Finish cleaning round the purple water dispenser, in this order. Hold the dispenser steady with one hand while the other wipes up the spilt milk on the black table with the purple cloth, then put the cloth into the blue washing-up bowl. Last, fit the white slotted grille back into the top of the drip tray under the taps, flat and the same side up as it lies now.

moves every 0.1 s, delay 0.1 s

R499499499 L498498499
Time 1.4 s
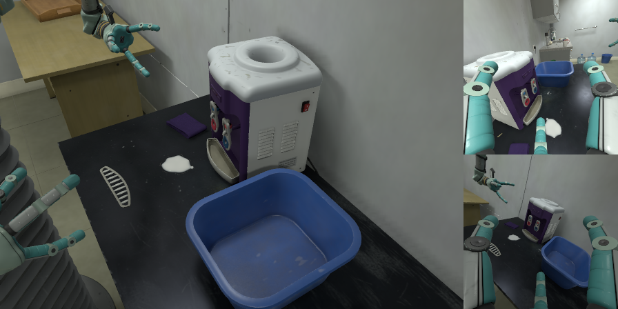C541 R427612345548507588585521452142t500418647i571541647m429541647e346651278 L432618497572507431438463431142t500582647i571459647m429459647e392551507

Re500495491
Re498486477
R498499499e497477465 L499498499
Re497471461
Re499469462
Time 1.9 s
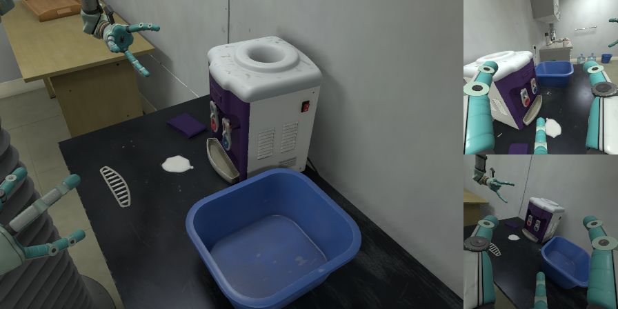C541 R427612345547507588585521452142t500418647i571541647m429541647e345647271 L432618497572507431438463431142t500582647i571459647m429459647e392551507

Re501467464
Re503466467
Re504465470
Re505465473
Re507465475
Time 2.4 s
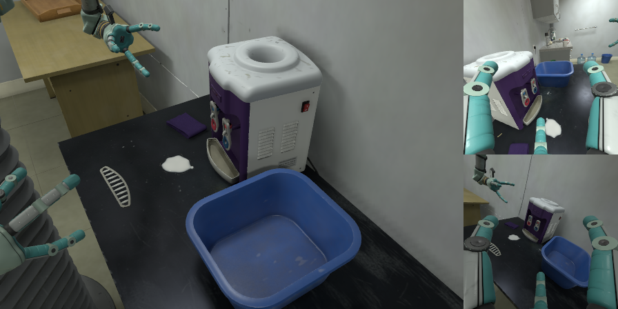C541 R427612345547507588585521452142t500418647i571541647m429541647e345632255 L432618497572507431438463431142t500582647i571459647m429459647e392551507

Re508466478
Re508468481
Re509469485
Re509470487
Re509473490
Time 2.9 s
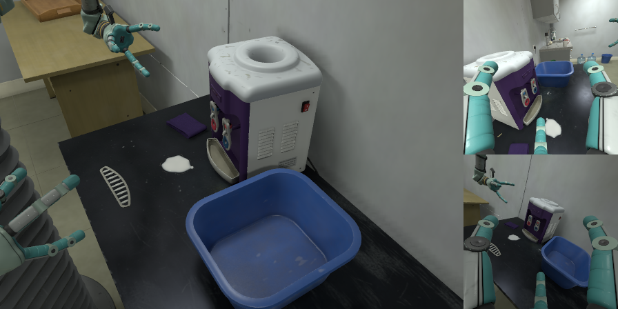C541 R427612345548507588585521452142t500418647i571541647m429541647e348617245 L432618497572507431438463431142t500582647i571459647m429459647e392551507

R499499500501500501500t500508500i493496500m507496500e508480493 L498499499501501499500t500492500i493504500m507504500
R501498502502500503500t500512500i490494500m510494500e509489498 L497501497503501498500t500488500i489506500m511506500
R504497506504500506500t500511500i490494500m510494500 L496503495506503497500t500489500i490506500m510506500
R507496511507500510500t500508499i491495499m509495499 L494505492509505495500t500491500i491505500m509505500
R510495515509501514500t500506500i491495500m509495500 L493507490512507493500t500494500i490506500m510506500
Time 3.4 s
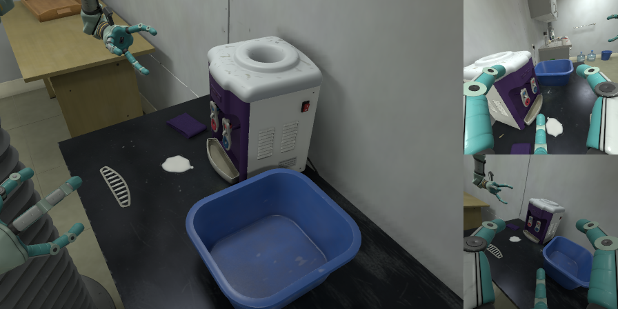C541 R428612345547507588584525453125t500429647i561535647m439535647e352609242 L432619496571508431436466431125t500571647i561465647m439465647e392551507

R512495518511501517500t500505500i491495500m510495500 L491510488515508491500t500495500i490506500m510506500
R513494520512501518500t500506500i490494500m510494500 L490511487517509490500t500495500i491506500m509506500
R514495520512501519500t500507500i490494500m510494500 L489512487517510490500t500493500i490506500m510506500
R514494520512501519500t500508500i490494500m510494500 L490512488517511490500t500492500i490506500m510506500
R514494520512501519500t500508500i490494500m510494500 L490513489517511490500t500492500i490505500m510505500
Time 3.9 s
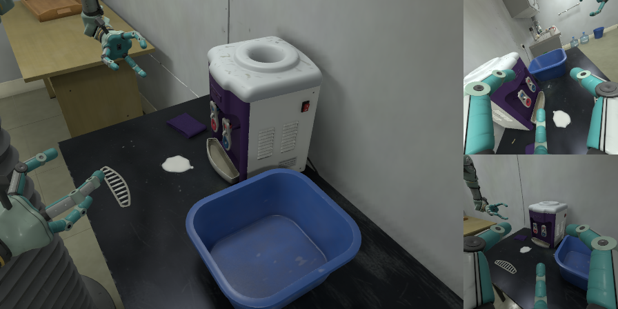C541 R434610354547504588574553458097t500439647i547527647m453527647e364605245 L428624491564515425425491435098t500561647i547473647m453473647e391551507

R514494520513501519500t500508500i496498500m504498500 L490513490517510490500t500492500i490506500m510506500
R514494520513502519500t500508500i496498500m504498500 L490514491517510490500t500491500i490506500m510506500
R513495520513502519500t500509500 L490514492517510490500t500491500i495503500m505503500
R513494520512501519500t500502499i496498499m504498499 L491514493517511489500t500489500i495502500m505502500
R513494520512501519500t500510498i484491496m516491496 L491513493516511489500t500488500
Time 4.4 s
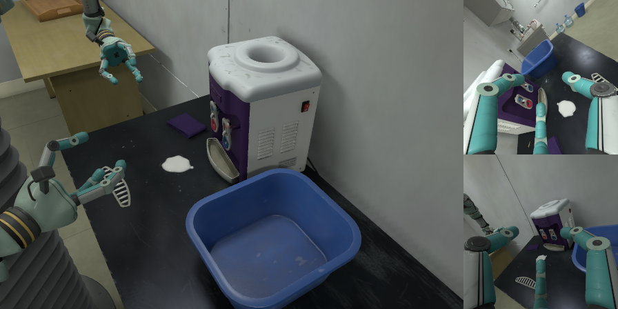C541 R441608363548500588553579470076t500452647i539522647m462522647e376601251 L424632487555526420416519449067t500548647i534481647m466481647e391551507

R514494520512501519500t500502500i498499500m502498500 L492513494516511489500t500494498i489506497m511506497
R514494520513501519500t500511499i490494498m509494498 L492513495516510489500t500497500i499501500m501501500
R514494520513501519500t500499501i508504502m492504502 L493514496516510490500t500498500e504500498
R514494520513501519500m493504501 L493513496516510490500e504500498
R514494520512502519500 L494513497515511490500e504500498
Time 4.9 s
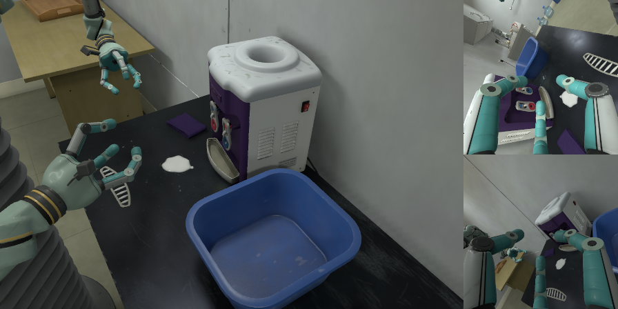C541 R449605373549498587523597489059t500460646i532518646m468518646e386602259 L420640485546539420415546473054t500537647i529483647m471483647e391551507

R514494520512502519500 L494513498515511489500
R513494520512501519500 L495513499515511489500
R513494521513501519500 L495513499515511489500
R513494520513501519500 L496513500516511489500
R514494520513502519500 L497513501516512489500
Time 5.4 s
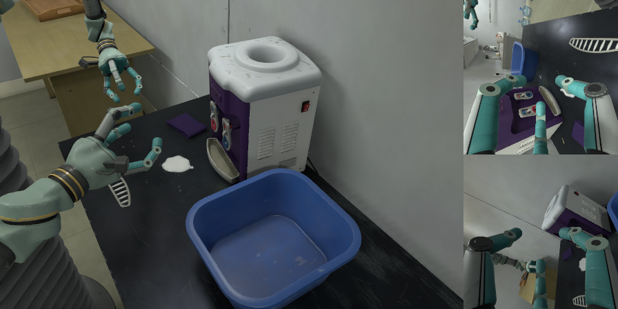C541 R456603383552496585493599509070t500457647i537521647m463521646e393603268 L418647484540549423423563500055t500536647i530482647m470482647e391551507

R514494519513502519500 L497513501515512489500
R514494520512501519500 L498512502515512490500
R514493520512501519500 L498512503515511490500
R514493520512501519500 L499512503515511489500
R513493520513501519500 L500512503515512489500
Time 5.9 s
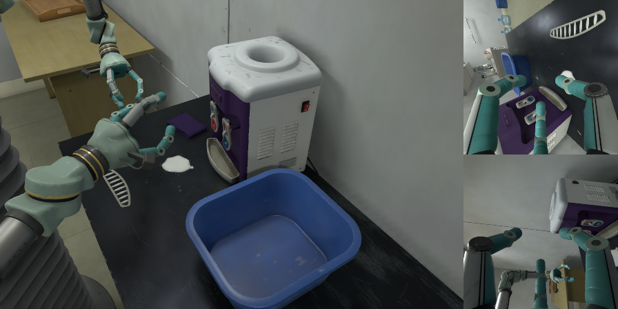C541 R462601391555495584468591526070t500457647i537521647m463521646e400604278 L418653485536560428435571526055t500536647i530482647m470482647e390550507

R513494520513501519500 L500511504515512489500
R513494520513502519500 L501510505516512490500
R514494520512502519500 L501508504513510492500
R513494520512501519500
R514493520513501519500
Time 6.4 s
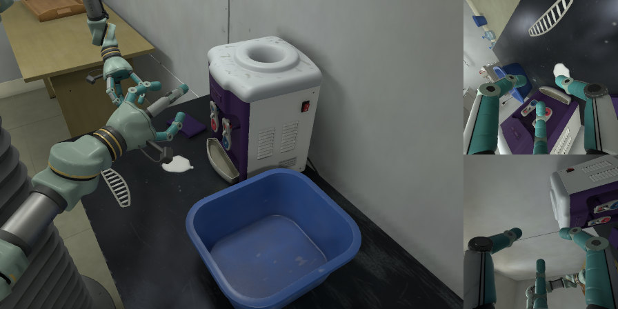C541 R470599402558496582442568545070t500457647i537521647m463521646e405606289 L419659488534570437455571554055t500536647i530482647m470482647e389550508

R514493520513501519500
R514494520513502519500
R513494520512502519500
R513494520512501519500
R513493520512501519500
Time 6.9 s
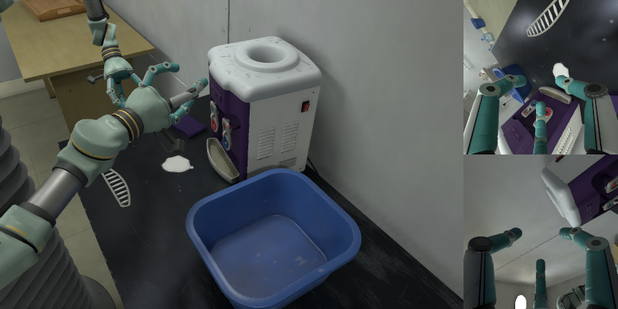C541 R476597410560497580428541556070t500457647i537521647m463521646e409606300 L419659488534570438456571556055t500536647i530482647m470482647e389550508

R514493520512501518500
R514493520512501517500
R515494520510501515500
R515495520508501512500
R516496520505501508500
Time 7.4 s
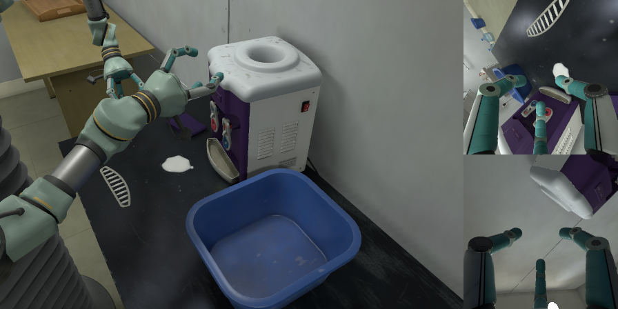C541 R484595421562500579421506561070t500457647i537521647m463521646e412604312 L419659488534570438456571555055t500536647i530482647m470482647e389550508

R516498521
R516498520
R515498519
R512498515
R508498511
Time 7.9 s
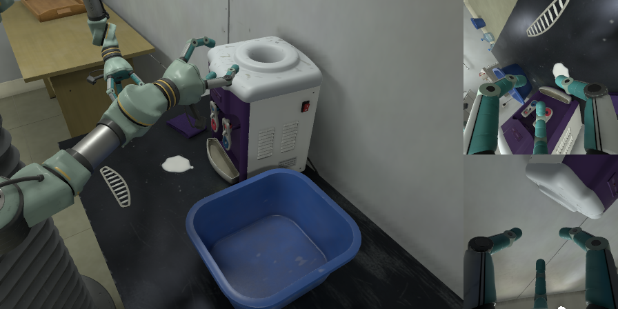C541 R492595429562500579421500562070t500457647i537521647m463521646e414599325 L419659488534570438456571555055t500536647i530482647m470482647e389550508

R504498505
R501498501
hold
hold
hold
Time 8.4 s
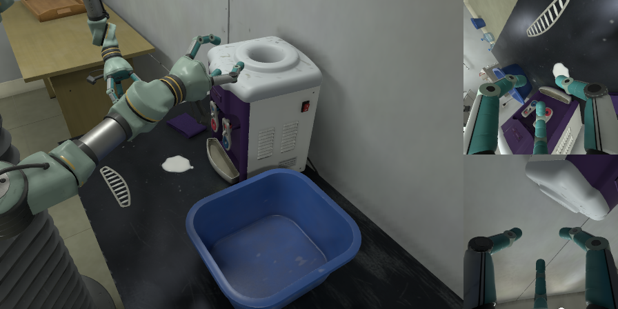C541 R495595432562500578422500562070t500457647i537521647m463521646e414597330 L419659488534570438456571555055t500536647i530482647m470482647e389550508

hold
hold
R497497499 L497498499
R496497499 L497497499
hold
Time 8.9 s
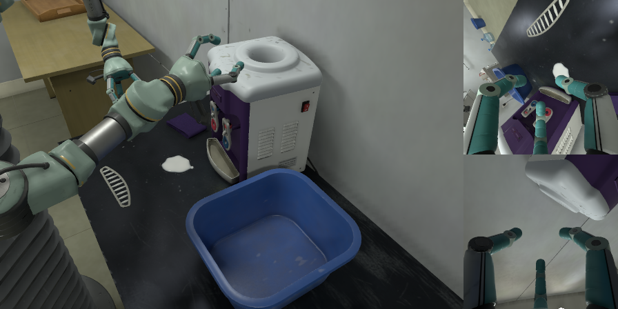C541 R495595433562500578422500562070t500457647i537521647m463521646e414597330 L419659488534570438456571555055t500536647i530482647m470482647e389550508

hold
hold
hold
L499499499501500499500
L498500500502502498500
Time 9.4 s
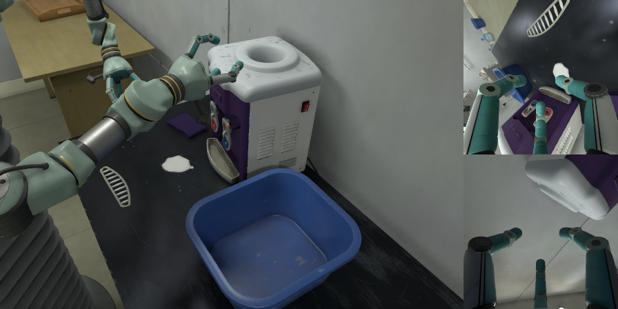C541 R494594432562500578422500562070t500457647i537521647m463521646e414597330 L418659488534570438456571555055t500536647i530482647m470482647e389549508

L497501501504504497500
L496504503507508496500
L496506504511511494500e494501503
L497509506514514492500e491500504
L498510509518517490500e487501506
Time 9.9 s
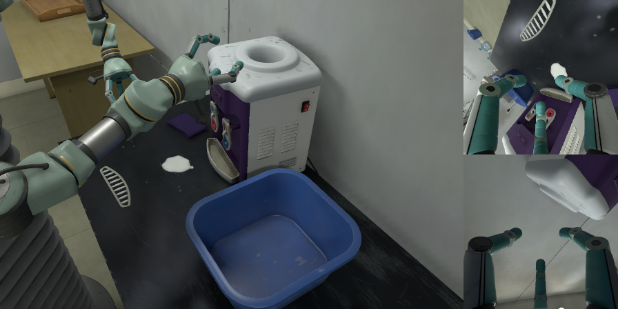C541 R494594433562500578422500562070t500457647i537521647m463521646e414597330 L418661489532574441467567566055t500536647i530482647m470482647e388549508

L500511513521520489500e487502506
L503512515523522487500e487503506
L506512518526524486500e485505507
L510511520528525486500e485506507
L516508523531526485500e485507507
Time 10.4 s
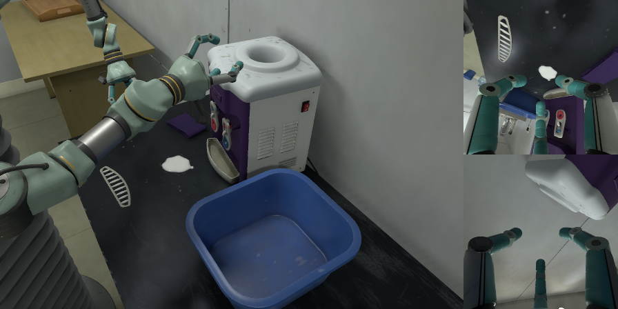C541 R494594433562500578422500562070t500457647i537521647m463521646e414597330 L419668497531586459504542590055t500536647i531482647m470482647e381550511

L520505525532526484500e485509507
L525501527533526484500e486511507
L529496527534526484500
L533491527535524485500
L535486526535522485500
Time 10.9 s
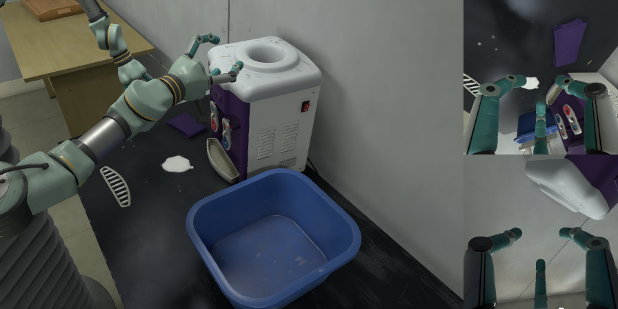C541 R494594433562500578422500562070t500457647i537521647m463521646e414597330 L431670509542590489547489588055t500536647i531482647m470482647e374553515

L536480524535519486500e491514505
L535476522533517486500
L533473519531514488500
L530472517529512489500e496511503
L526472513526510490500e496513503
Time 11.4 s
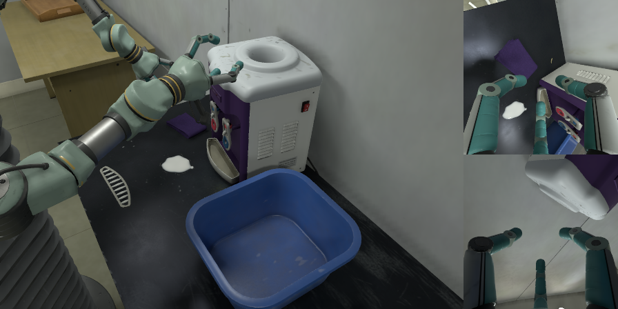C541 R494594433562500578422500562070t500457647i537521647m463521646e414597330 L448660521561577518560441554055t500536647i531482647m469482647e370558517

L522474509521507492500e496513503
L517477507517505493500
L512482505513503495500
L507488503508502497500
L503493501504501498500
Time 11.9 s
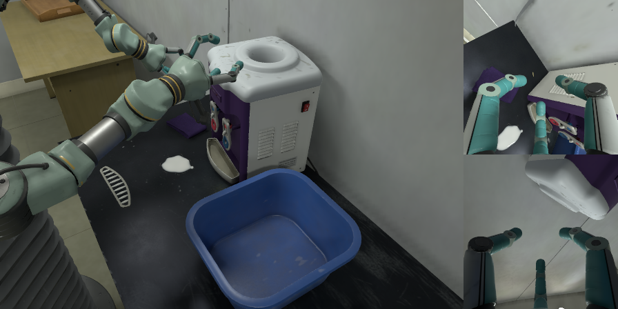C541 R494594433562500578422500562070t500457647i537521647m463521646e414597330 L457650525571563532557422528055t500536647i531482647m469482647e368561517

hold
L498499499
hold
hold
hold
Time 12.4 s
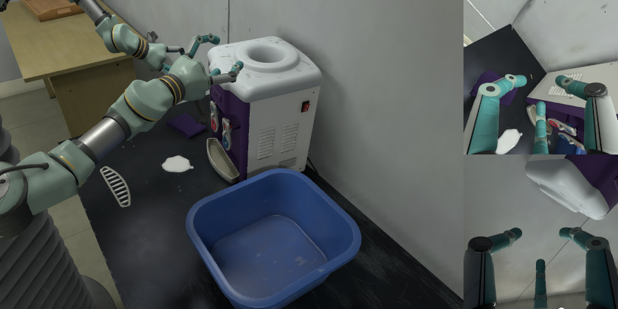C541 R494594433562500578422500562070t500457647i537521647m463521646e414597330 L458650526572562533556421526055t500536647i531482647m469482647e368561517

R498501499 L499500499
R498506499e500508504 L499506499e501510500
R498513499e500515504 L499513499e501518500
R498520499e500523503 L498520499e500525500
R498524499e500526503 L498524499e501529500
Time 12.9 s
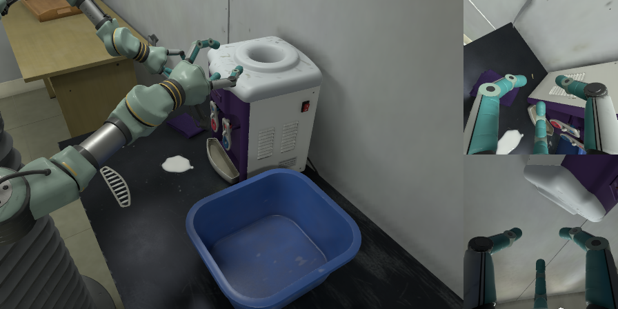C541 R494598432562500578422500562070t500457647i537521647m463521646e414600330 L458653525572562533556421526055t500536647i531482647m469482647e368564517

R498529499e499529504 L498529500e502533500
R498530499e499529504 L499530499e503533500
R498528499e499527504 L499528499e503532500
R498524499e500524503 L498524499e502528500
R498524499e500524503 L498524500e501528500
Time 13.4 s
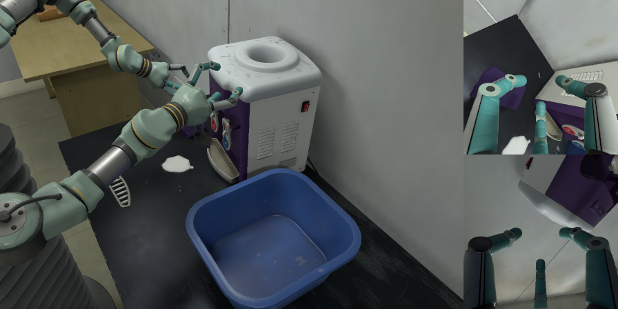C541 R494612432562500578422500562070t500457647i537521647m463521646e414613330 L458667525572562533556421526055t500536647i531482647m469482647e369577517

R498524499e500525503 L498524500e501528500
R498525499e500525503 L499525499e501529500
R498526499e500525503 L499526499e502530500
R498525499e500524503 L499525499e502529500
R498523499e500524503 L498523499e501527500
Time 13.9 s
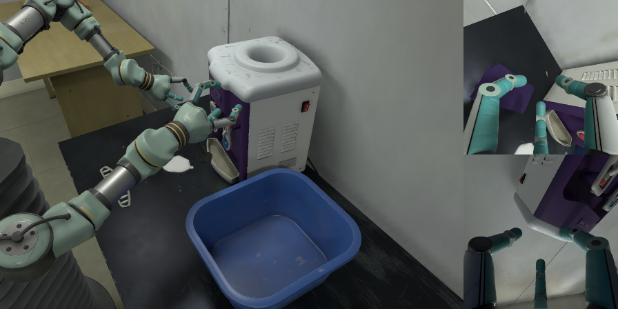C541 R494624432562500578422500562070t500457647i537521647m463521646e414625330 L458679525572562533556421526055t500536647i531482647m469482647e369589517

R498522499e500524503 L498522499e501527500
R498523499e500524503 L498523499e501527500
R498523499e500523503 L499523500e501528500
R498523499e500523503 L499523500e501527500
R498520499e501521503 L499520500e501525500
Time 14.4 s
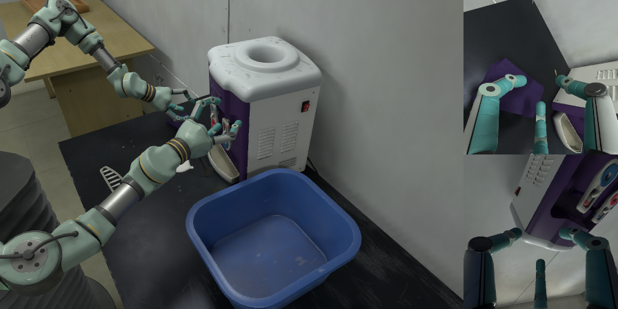C541 R494635432562500578422500562070t500457647i537521647m463521646e414637330 L458690526572562533556421526055t500536647i531482647m469482647e369600518

R498515499e502517502 L499516499e500521500
R498508499e501510502 L499508499e500514500
Re501503503
hold
hold
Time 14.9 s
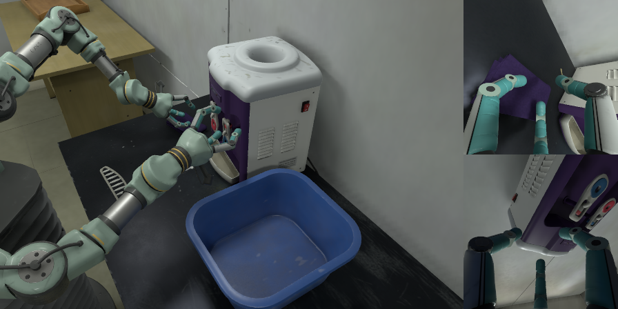C541 R494640432562500578422500562070t500457647i537521647m463521646e414644330 L458695526572561533556421526055t500536647i531482647m469482647e368608517

hold
Rt500501500
Rt500507503i497499502m504498502
Rt500531503i489496506m509495506
Rt500552497i483494508m518490508 L498499499
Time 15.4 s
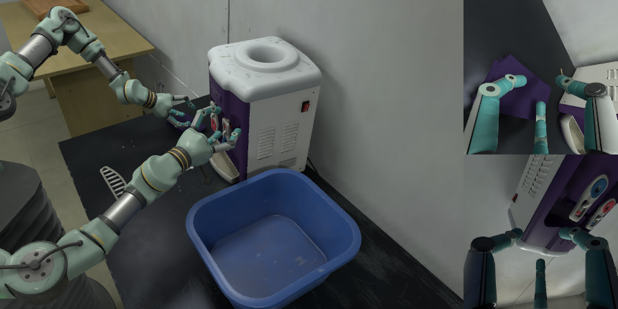C541 R494640432562500578422500562068t500459647i537521647m463521647e414644330 L458696526572562533556421526055t500536647i531482647m469482647e368608517

Rt500564483i477491505m518489506
Ri485494503m514491503
Ri491497500
Rt500506496i495498500m504497500
Rt500505496m504498500
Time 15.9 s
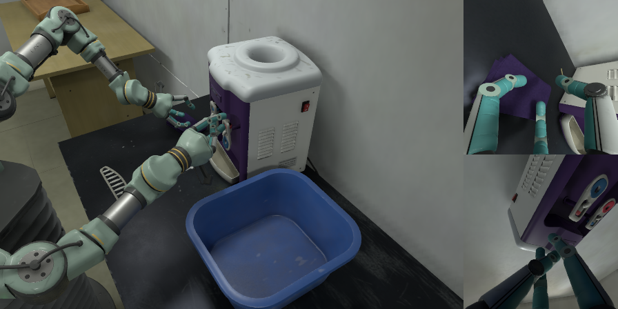C541 R494640432562500578422500562031t500529634i516514656m482510656e414644330 L458696525572562533556421526055t500536647i531482647m469482647e368608517

R499499499
R502497499501502500500
R505494499501505500500
R509491499500508500500
R511489497500510500500
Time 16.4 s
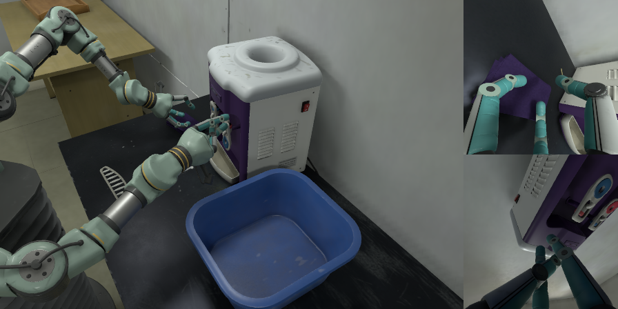C541 R495640432564500577423500564030t500533630i513513656m485508656e414644331 L458696525572562533556421526055t500536647i531482647m469482647e368608517

R509490495500510500500
R505492495500508500500
R502494495500505500500
hold
hold
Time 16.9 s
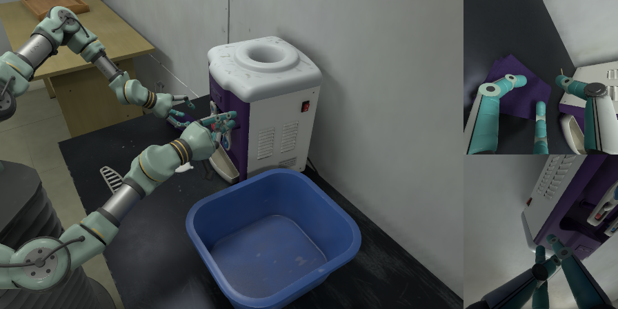C541 R500637431573500568432500573030t500534630i513513656m485508656e413647336 L458696526572562533556421526055t500536647i531482647m469482647e368608517

hold
R498499500
R499499500
hold
hold
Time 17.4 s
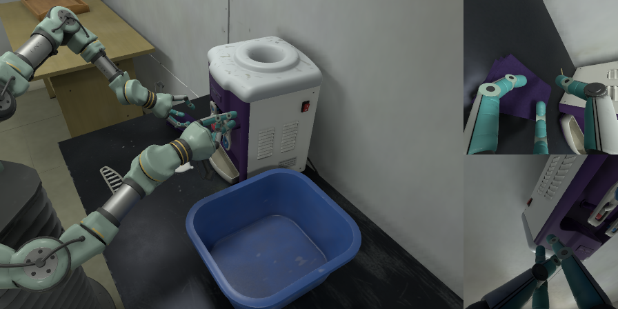C541 R500637431573500568432500573030t500534630i513513656m485508656e413647336 L458696526572562533556421526055t500536647i531482647m469482647e368608517

hold
hold
R500498501
R502498503
R502498504
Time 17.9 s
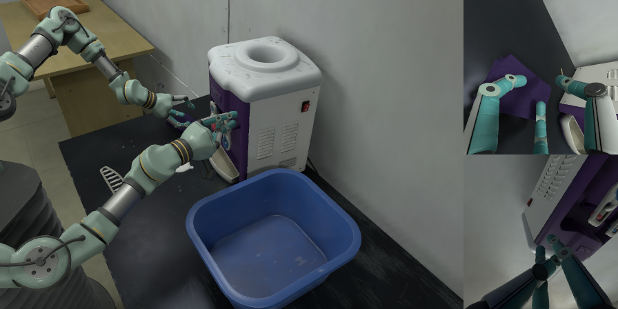C541 R500637431573500568432500573030t500534630i513513656m485508656e413647336 L458696525572562533556421526055t500536647i531482647m469482647e368608517

hold
hold
R499498500
hold
hold
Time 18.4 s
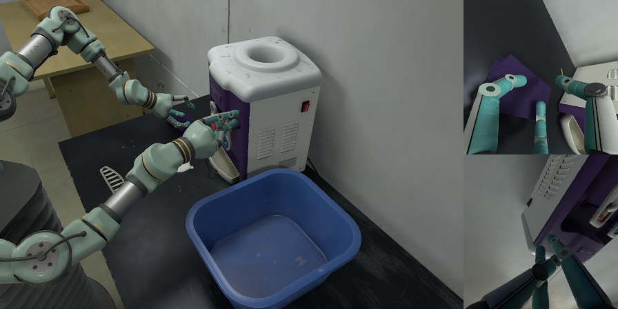C541 R501637432573500568432500573030t500534630i513513656m485508656e413646338 L458696525572562533556421526055t500536647i531482647m469482647e368608517

hold
hold
hold
R500498500
R501498502
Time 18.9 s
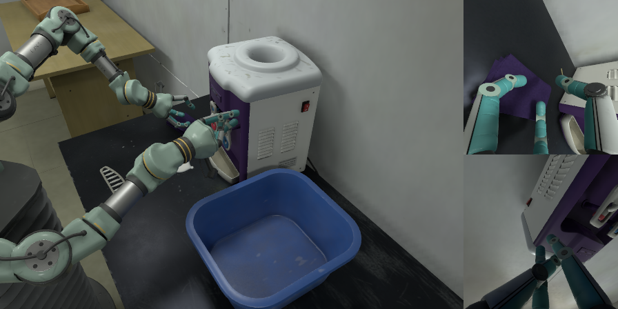C541 R501637432573500568432500573030t500534630i513513656m485508656e413645338 L458696526572562533556421526055t500536647i531482647m469482647e368608517

R502498504
R502498504
R503498503
R502498503
R502498503
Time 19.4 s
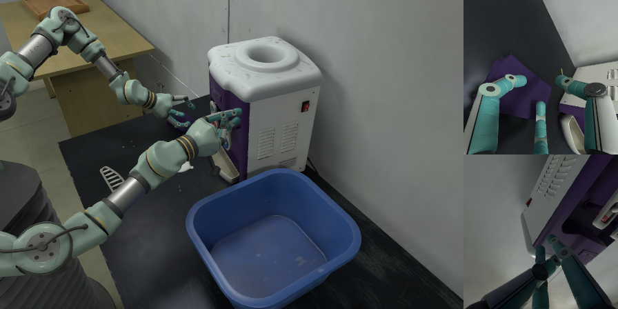C541 R503637434573500568432500573030t500534630i513513656m485508656e413644341 L458696526572562533556421526055t500536647i531482647m469482647e368608517

R501498503
R501499502
R501499502
R500498501
R500498501
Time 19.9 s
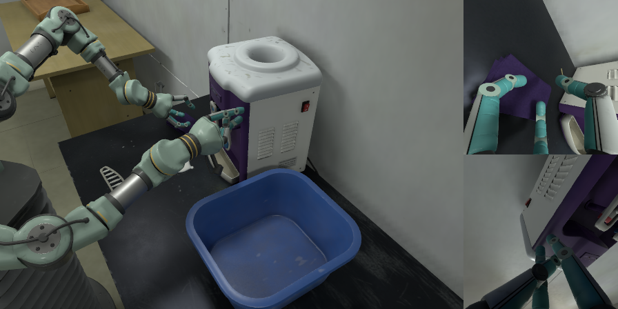C541 R505637436573500568432500573030t500534630i513513656m485508656e412642344 L458696526572562533556421526055t500536647i531482647m469482647e368608517

hold
R499498500
hold
hold
hold
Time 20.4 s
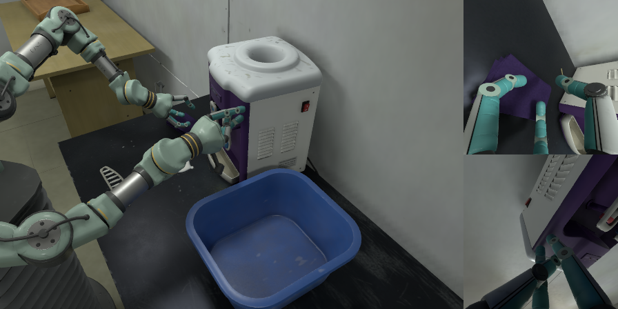C541 R505636436573500568432500573030t500534630i513513656m485508656e412641346 L458696526572562533556421526055t500536647i531482647m469482647e368608517

hold
R498496499500499500500
R498494499499499501500
R499492499498499501500
R499492499498499502500m500499499
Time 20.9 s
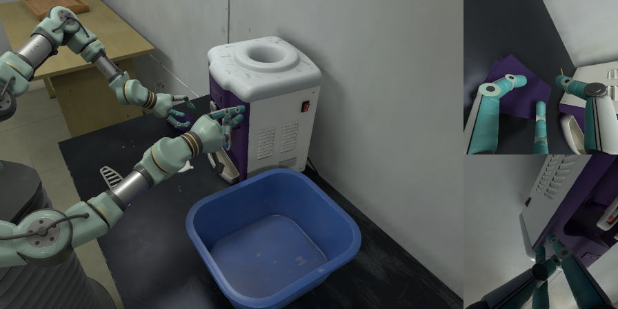C541 R505636436573501569431500573029t500534630i513513656m486508656e413640345 L458696526572562533556421526055t500536647i531482647m469482647e368608517

R500493500
Rm497500500
R499497501
Ri499499500m497500501
R500498502e499490507
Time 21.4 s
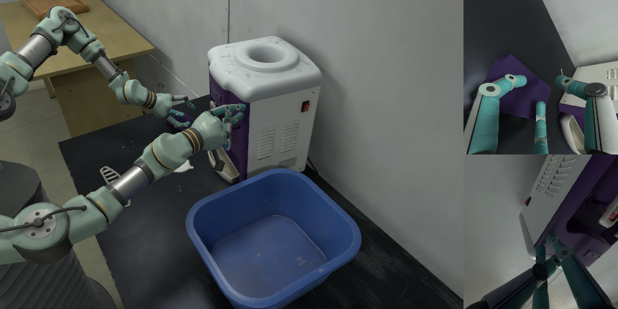C541 R505634436572503569431500572028t500534630i514513656m488507654e414635345 L458696525572561533556421526055t500536647i531482647m469482647e368608517

R500498502m496500501e500487507
R498498499i500501500m494501501e499501503
Rm494502502
Ri500501500
Ri499499499m495502501
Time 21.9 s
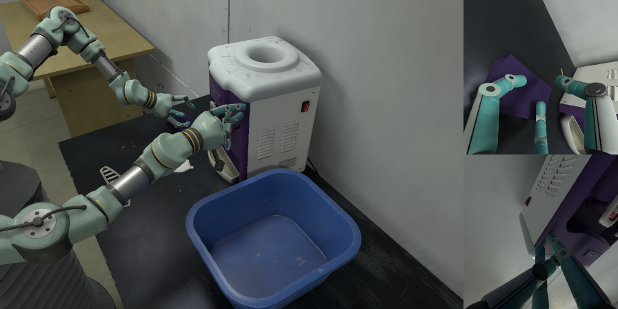C541 R505634436572503569431500572029t500534630i514513656m486507655e414634344 L458696526572562533556421526055t500536647i531482647m469482647e368608517

Rm494503501
R498498501
R498498501 L500499500
Rm494503502 L504502500
R498498502m493503502 L508504501
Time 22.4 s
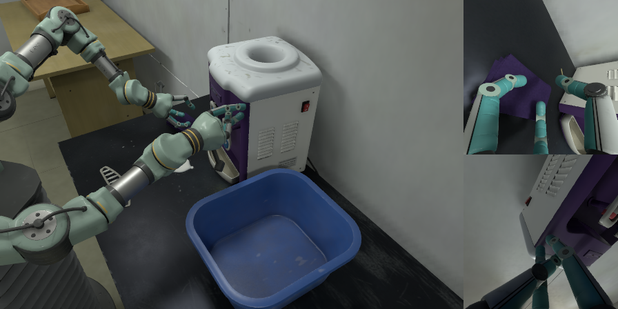C541 R505634436572503569431500572028t500534630i512512655m486507655e414635344 L458696526572562533556421526055t500536647i531482647m469482647e368608517

L506506500
R499498503m495502501 L503505500
Rm497500500
Rm498500500
Rm491504501
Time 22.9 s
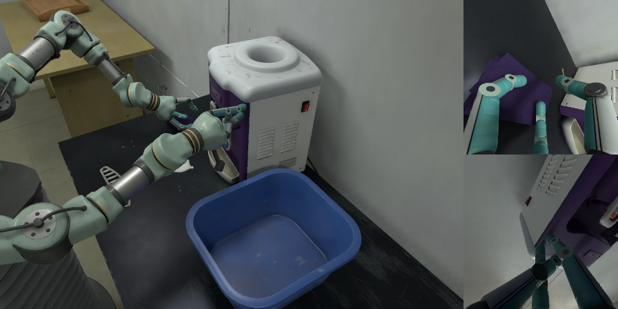C541 R506634436572503569431500572027t500534630i512512655m488506655e414635345 L460698526572562533556421526055t500536647i531482647m469482647e370611517

Ri499500500
Ri498500500m489506501
R499498501m489506501 L499499500
Ri500501500m489506501
Ri501501501m489507501 L499500500
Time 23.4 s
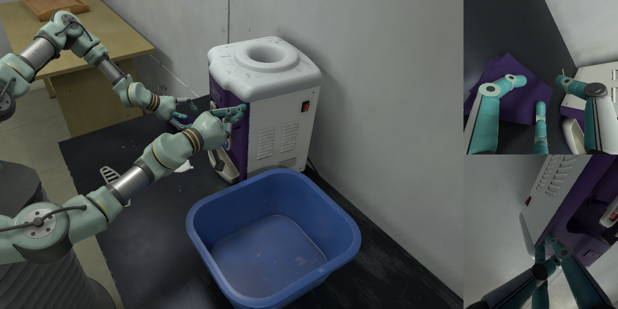C541 R506634436572503569431500572027t500534630i511512655m487506655e414635345 L460698526572562533556421526055t500536647i531482647m469482647e370611517

Rm488507500 L499502500
Ri502501501 L499504500
L499506500
Ri503501500m490505500 L499506500
Ri501500500 L499506500
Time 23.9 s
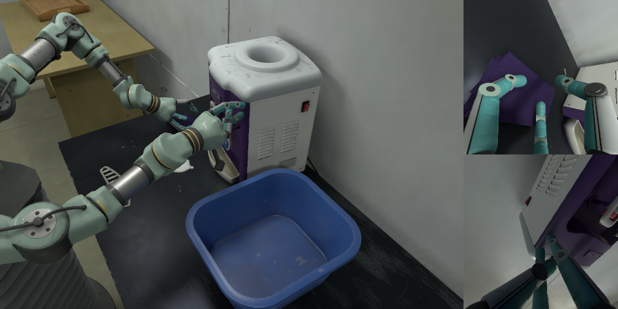C541 R506634436572503569431500572032t500534630i513513656m482509654e414635345 L460701526572562533556421526055t500536647i531482647m469482647e371612517

Ri500500499m493504501 L499506500
Ri502501500 L499506499i501499500
Ri504502501m495503502 L499507499m500498500
R498499499i505503501 L499498500i501496500
Rm497502503 Lm499495500
